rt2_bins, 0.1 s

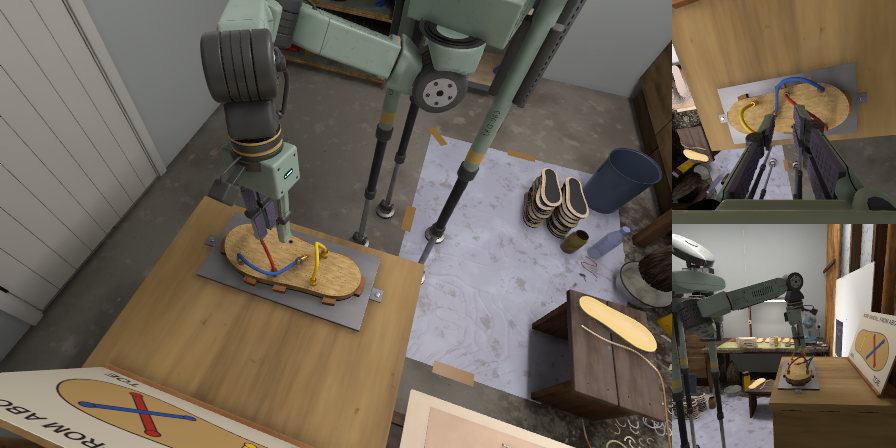R 718 -58 981, 10 14 -99, 6 -99 -13, 24. Camera 935 167 1438, -50 -27 -82, -54 84 5

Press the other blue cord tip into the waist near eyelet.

0 125 134 123 123 134 112 205
